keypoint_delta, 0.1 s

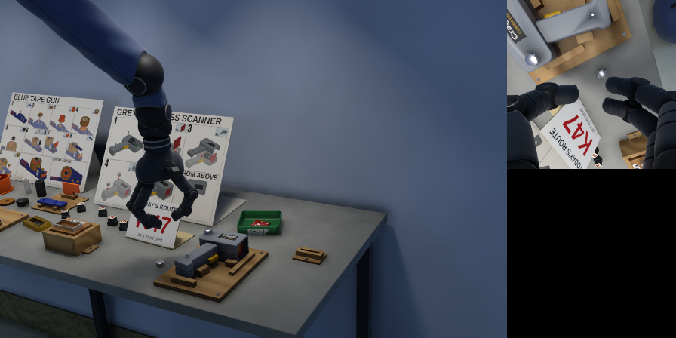R -236 589 1279, 0 100 -1, -85 0 -52, 30, tips 0 -27 159, 15 26 160, -15 25 160. Camera 1520, -2 34 94, 100 5 0

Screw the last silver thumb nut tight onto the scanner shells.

R483520495488501518509500482t500500500i500500500m500499500
